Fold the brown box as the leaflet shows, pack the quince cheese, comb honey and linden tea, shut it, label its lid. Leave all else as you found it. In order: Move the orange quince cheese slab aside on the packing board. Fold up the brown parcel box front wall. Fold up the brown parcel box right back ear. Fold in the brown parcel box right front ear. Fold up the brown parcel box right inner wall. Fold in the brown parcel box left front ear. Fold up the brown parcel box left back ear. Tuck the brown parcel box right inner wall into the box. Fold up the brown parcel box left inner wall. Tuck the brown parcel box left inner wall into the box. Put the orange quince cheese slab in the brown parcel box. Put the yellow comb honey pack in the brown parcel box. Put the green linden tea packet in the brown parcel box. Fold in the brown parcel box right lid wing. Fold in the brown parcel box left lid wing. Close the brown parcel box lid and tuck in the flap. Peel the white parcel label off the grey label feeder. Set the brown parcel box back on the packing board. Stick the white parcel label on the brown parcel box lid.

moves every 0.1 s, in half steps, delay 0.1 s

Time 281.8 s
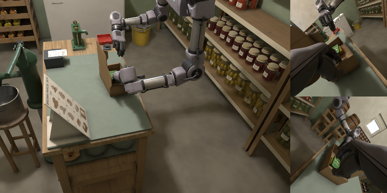C541 R475693575489593466540473412033t515522624i523570625m505571625r489540566l473537559e538653643 L485706516495599516538517409029t515473624i523428625m505430625r488459561l473461556e571658492

R506512475510500513500t500501500i500499500m500499500r500501500 L517462417518498507500t500512500i501489500m500489500
R500518480t500501500m500500501 L520476403524496510500t500512500i501489500m500489500r500500502l500500501
R495524486503500497500t500507499i500496500m500497500r500500499l500500499 L520482397525496512500t500512500i501489500m500489500
R490528487501500496500t499500500i500501500m500499500r500499500l500500501 L517484397524496510500t500511500i501489500m500489500
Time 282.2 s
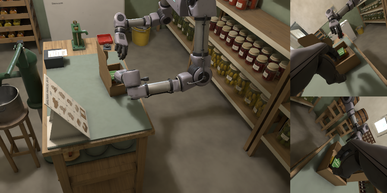C541 R476695570479594473542484411031t515524624i522569625m505571625r489540566l473537559e543654637 L488696501490595528538530412059t515488624i524414626m505415625r489460565l473462559e576653475

R489532489t500502500i500499500m500498500l500500501 L491492411523496509500t500511500i501489500m500489500
R489538489500500497500t500497500i500502500r500500501 L460500427518498507500t500511500m500489500
R487544493t500498500 L433510448515498507500t500511500i501493499m500490500
R487548493 L417516466513498507500t500509499i501495499
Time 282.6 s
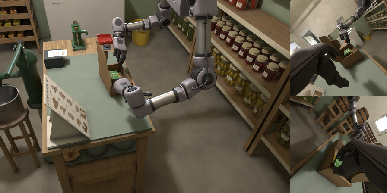C541 R474702567481595474542483411026t515527624i522568625m505569625r489540566l473537560e541656632 L486693482483589543537546419088t515503624i525400626m505400626r489460566l473462559e573649463

R492554494t500499501 L424522508510500504500
R492550491 L439524543508500503500
R496532499 L467518543
Rm500501500 Lm500499500
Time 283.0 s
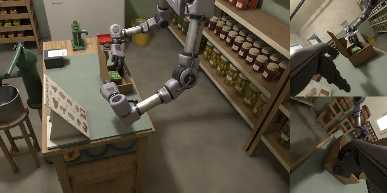C541 R472713566482595474541483411029t515524624i522568625m505568625r489540566l473537560e539657628 L471697483479584551535555424096t515512623i526395624m505394626r489460566l473462559e555651468

hold
Rt500502500i500499500m500498500
Rt500506500i500496500m500495500
hold
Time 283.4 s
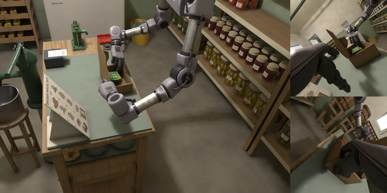C541 R472714566482595474541483411029t515525625i522569625m505569625r489540566l473537560e538657627 L469698485479584551535555424096t515512623i526395624m505394626r489460566l473462559e554652469

Rt500501500i500495500m500495500
Ri500495500m500495500
R501502499i500495500m500495500
Ri500495500m500495500
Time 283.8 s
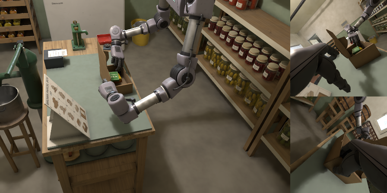C541 R472714566482595474541483410022t514526625i522564625m505562625r489540566l473537560e538657627 L469698485479584551535555424096t515512623i526395624m505394626r489460566l473462559e554652469

Ri499495500m500495500
Ri499494500m500495500
Ri499494500m500495500
Ri499493500m500495500
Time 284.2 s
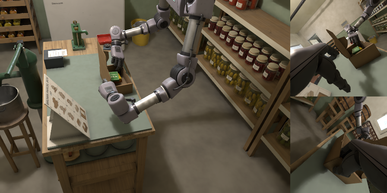C541 R472714566482595474541483410016t514526625i521559626m505555625r489540566l473537560e538657627 L469698485479584551536555424096t515512623i526395624m505394626r489460566l473462559e554652469

Rt501504499i500497499m500500499
Rt501512498i500496498m500498498r500500498l500500499
Rt502519495i500494496m500495496r500500497l500500497
Rt502518495i500494497m500494497r500500497
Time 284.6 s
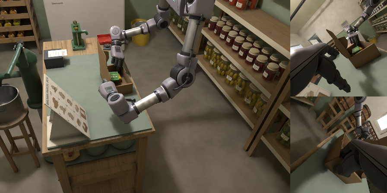C541 R472714566482595474541483410008t515529624i521553625m505552624r489540566l473537560e538657627 L469698485479584551536555424096t515512623i526395624m505394626r489460566l473462559e554652469

Rt501511496i500496498r500500497l500500497
Rt501511497r500500497
R500500500r500500497l500500498
Rr500500497l500500498
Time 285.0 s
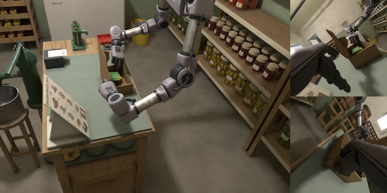C541 R472714566482595474541483411005t515532624i521552624m505552624r489540561l473537556e538657627 L469698485479584551536555424096t515512623i526395624m505394626r489460566l473462559e554652469

hold
R500502500r500501497l500501498
hold
R500504500
R500510500t501513496i500495498m500493497r500501499l500501498
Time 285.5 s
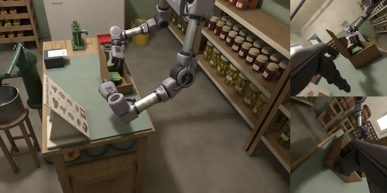C541 R472714566482595474541483411005t515532624i521552624m505552624r488541557l473538553e538657627 L469698485479584551536555424096t515512623i526395624m505394626r489460566l473462559e554652469

R500520500t501512496m500494497
R500528500t501513496i500494498m500493496r500502499l500501499
R501532499t501514495i499493497m500491495l500501499
R503526500t502515495i499492497
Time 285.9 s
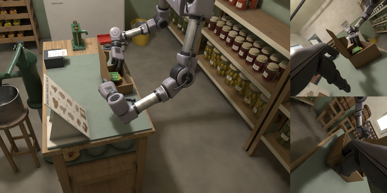C541 R471716566481595473541483411004t515533623i521552624m505552624r488543556l472539551e538657627 L469698485479584551535555424096t515512623i526395624m505394626r489460566l473462559e554652469

Rt502516495m500492497
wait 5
L501498496
hold
hold
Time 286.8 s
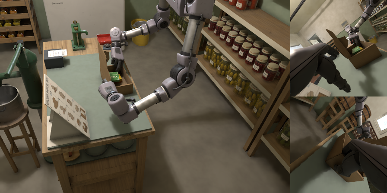C541 R471716566481594473541483411004t515533623i521552624m505553624r488544555l472540551e538657627 L469698485479584551535555424096t515512623i526395624m505394626r489460566l473462559e554652469

hold
L531498506500500503500
L559496512501498504500
L572502522
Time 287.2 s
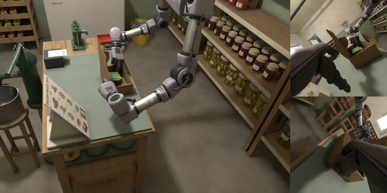C541 R471716566481594473541483411004t515533623i521552624m505553624r488544555l472540551e538657627 L471698485478583551535555424096t515512623i526395624m505394626r489460566l473462559e557652469

L562504532
L550506546
L538506556
L513504562i500497499
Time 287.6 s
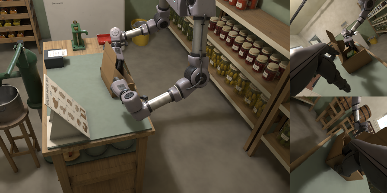C541 R471717566481594473542483411004t514533623i521552624m505553624r488544555l472540550e538657627 L484698492476583551535556425096t515512623i526396625m505394626r489460566l473462559e572653472

L496498562
L472490555
L454486545
L440488530i500501500m500496499
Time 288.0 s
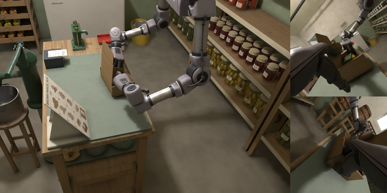C541 R471717566481594473542483411004t514533623i521552624m505553624r488543555l472540550e538657627 L483698504476583551535556425096t515512623i526394624m505397626r489460566l473462559e573655480

L439492518
L442496506m500495499
L450500501m500496499
L470502498m500496499
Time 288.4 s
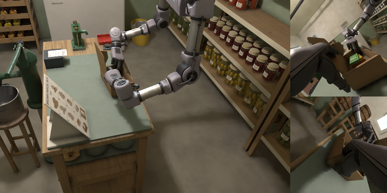C541 R471717566481594473541483411004t514533623i521552624m505553624r488543555l472540550e538657627 L471696509477583551535556425096t515512623i526395624m505395625r489460566l473462559e562657484

L490502498
hold
hold
hold
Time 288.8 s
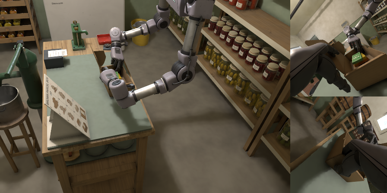C541 R471717566481594473541483410004t514533623i521552624m505552624r488543555l472540550e538657627 L467696509477583551535556425096t515512623i526395624m505393625r489460566l473462559e558657484

hold
Lm500498500r500501500
L506500497
L527500496500498500500
L552498494m500498500
L564500491
R506522500 L557500487500500500500m500500501r500499500
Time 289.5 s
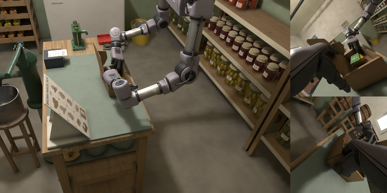C541 R471717566480594473541483410004t514533623i521552624m505552624r488544555l472540550e538657626 L472696508476583551535556425096t515512623i526395624m505391625r489461566l473462559e563657483

L547504477m500501501
L540506469m500502500
L526504466
L516502468m500501500
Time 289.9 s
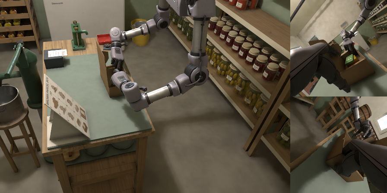C541 R471717566480594474541483410004t514533623i521552624m505552624r488544555l472540550e538657626 L482696504476583551535556425096t515512623i526395624m505392626r489460566l473462559e573655479

L510502465
L510502468
L506500480
L501500493
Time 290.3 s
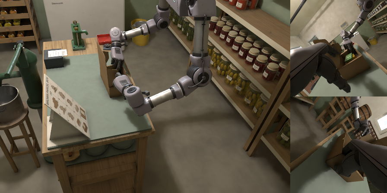C541 R471717566480594474541483410004t514533623i521552624m505552624r488544555l472540550e538657626 L485697497476583551535556425096t515512623i526395624m505393626r489460566l473462559e574653474

L501500499
hold
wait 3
L503502500
hold
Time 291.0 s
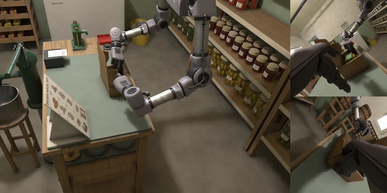C541 R471717566480594474541484410004t514533623i521552624m505552624r488544555l472540550e538658626 L485697496476583551535556425096t515512623i526395624m505393626r489460566l473462559e574653474

hold
hold
R501502501500496497500 L473504470
R499486501501494496500t502512497i500495498m500494497 L446506444
R496486499t501504499i500498499m500498499 L431504452493500496500
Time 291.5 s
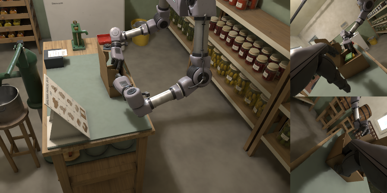C541 R471716566481595474542484411004t514533623i521552624m505553625r488543556l472540550e538658627 L483698494476583551535556425096t515512623i526395624m505393626r489460566l473462559e572653473

R496490499t499500500i500500499m500500499 L437508481486500489500
Rt500499500i500500499 L443510511480498483500
Ri500500499m500500499 L447510523475498480500
Rt500499499i500501500 L447510532472498480500
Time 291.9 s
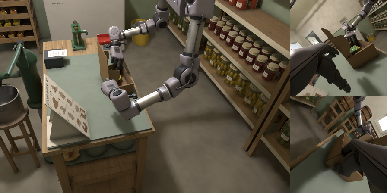C541 R471714566483595474543484411008t514531624i521554624m505554625r488543556l472540550e537658626 L470699489482588544539547421096t515512623i526395624m505393626r489460566l473462559e557653471

Rt500498499i500503500m500503500 L449510536472498480500
Rt500493500i501510501m500510500r500499503l500499503 L454514542475498480500
R501494501t500497501i501507501m500508501r500498505l500499504 L457516550479498481500
R510458507t500496501i501508501m500508501r500499505l500499504 L461522566487500490500
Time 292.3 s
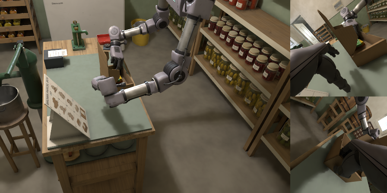C541 R471714566483595474543483411015t514528623i521558624m505558624r488543556l472540551e537658627 L460702495496597526546524414096t515512623i526395624m505393626r489460566l473462559e546653477

R520416514499500499500t501494501i501508501m500508501r500499505l500499505 L464528580
R520394517497500494500t501491500i501510500m500510500r500499505 L471532590
R514390511497498489500t500489500i501511500m500511500l500499503 L476530587
R504390504497498486500t500489500i501511500m500511500r500499502l500499502 L485518556
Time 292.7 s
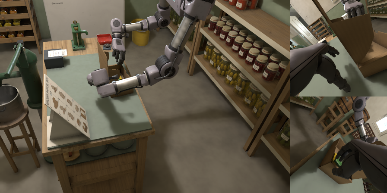C541 R474700568484595473543482411034t515521624i522570625m505570626r489541564l473538557e539656633 L453707511501598520546518413096t515512623i526395624m505393626r489460566l473462559e537654489

R496396499497498483500t500489500i501511500m500511500 L494506517
R482404487493498479500t500489500i501511500m500510500r500500501
R462410475492498477500t500489500i501510500m500510500
R444418465489498477500t500489500i501510500m500511500
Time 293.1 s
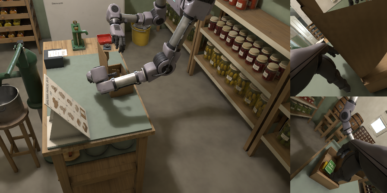C541 R474677568496596471542475413062t515507624i524584625m505584625r489540566l473537559e530655635 L451710518501598520546518413096t515512623i526395624m505393626r489460566l473462559e535654494

R433422457488498476500t500489500i501510500m500511500 L500500500
R428430452488498476500t500489499i501509500m500511499
R426444450492498477500t500492499i501510500m500510500
R421474445497500483500i501508499m500508500
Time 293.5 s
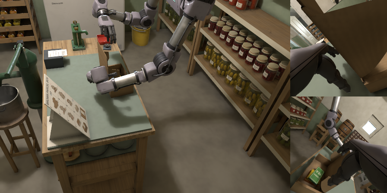C541 R461661559512592463537462416091t515492624i525597625m505598625r489540566l473537559e510654623 L451710518501598520546518413096t515512623i526395624m505393626r489460566l473462559e535654494

R423502447502500487500m500505500
R450510465
R480506486501500499500
hold
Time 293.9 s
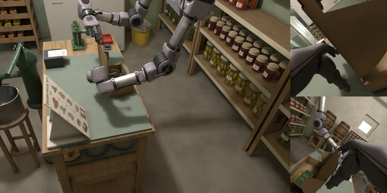C541 R447658549522590463534457416096t515488623i526606624m505606625r489540566l473537559e495649610 L450710518501598520546518413096t515512623i526395624m505393626r489460566l473462559e535654494

hold
hold
hold
R499502501
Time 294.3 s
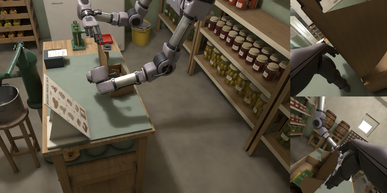C541 R447658549522590463534458416096t515488623i526606624m505606625r489540566l473537559e495649610 L451710518501598520546518413096t515512623i526395624m505393626r489460566l473462559e535654494

R497502503 L497500500
hold
hold
hold
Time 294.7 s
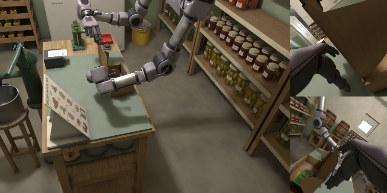C541 R447659549522590463534458416096t515488623i526606624m505606625r489540566l473537559e495649610 L450710518501598520546518413096t515512623i526395624m505393626r489460566l473462559e535654494

R501506496
R504516493499498501500
R506534494
R504548499
R501556501
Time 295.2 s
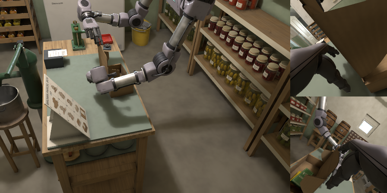C541 R447662548522590463535457417096t515488623i526606624m505606625r489540566l473537559e496649610 L450710518501598520546518413096t515512623i526395624m505393626r489460566l473462559e535654494

R501554501500500503500
R504534501496500516500
R504512501488500528500
R504500501485500534500
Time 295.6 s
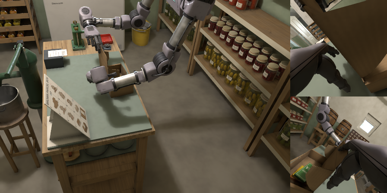C541 R448672548518591462537458417096t515488623i526606624m505606625r489540566l473537559e499651611 L450710518501598520546518413096t515512623i526395624m505393626r489460566l473462559e535654494

R504500501485500534500
R504502501485500534500
R503502503484500535500
R504502501484500535500
